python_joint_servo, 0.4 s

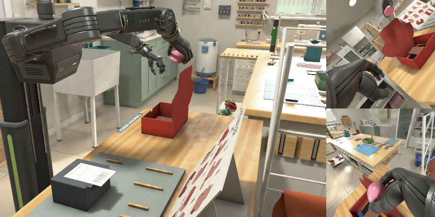R joints 108 28 -98 86 108 -49 64, 569 33 329, -29 60 -75, 96 17 -23, 52, tips 13 6 105, 18 70 105, 3 71 105, -10 65 102, -23 66 91. L joints 73 104 -87 124 97 -22 -13, 427 367 178, 26 -15 -95, -86 41 -30, 28, tips 12 -19 104, 20 -60 105, 5 -60 105, -8 -33 56, -18 -32 50. Torso joints 757. Base. Camera 707 -1128 535, -15 93 -34, 99 17 2
right.servo_j([1.885, 0.488, -1.715, 1.501, 1.880, -0.855, 1.119])
right.gripper.move(0.052)
right.move_thumb(0.013, 0.006, 0.105)
right.move_index(0.018, 0.070, 0.105)
right.move_middle(0.003, 0.071, 0.105)
right.move_ring(-0.010, 0.065, 0.102)
right.move_little(-0.023, 0.066, 0.091)
left.servo_j([1.269, 1.814, -1.527, 2.165, 1.699, -0.385, -0.227])
left.gripper.move(0.028)
left.move_thumb(0.012, -0.019, 0.104)
left.move_index(0.020, -0.060, 0.105)
left.move_middle(0.005, -0.060, 0.105)
left.move_ring(-0.008, -0.033, 0.056)
left.move_little(-0.018, -0.032, 0.050)
torso.move(0.757)
base.move(0.000, 0.000, 0.000)

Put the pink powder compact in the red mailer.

right.servo_j([1.979, 0.179, -1.782, 1.457, 1.793, -0.918, 1.260])
right.gripper.move(0.037)
right.move_thumb(0.013, 0.025, 0.103)
right.move_index(0.018, 0.059, 0.104)
right.move_middle(0.003, 0.065, 0.104)
right.move_ring(-0.011, 0.064, 0.102)
left.servo_j([1.268, 1.813, -1.528, 2.165, 1.696, -0.383, -0.225])
left.gripper.move(0.027)
left.move_index(0.019, -0.059, 0.105)
left.move_middle(0.006, -0.059, 0.105)
left.move_little(-0.018, -0.033, 0.050)
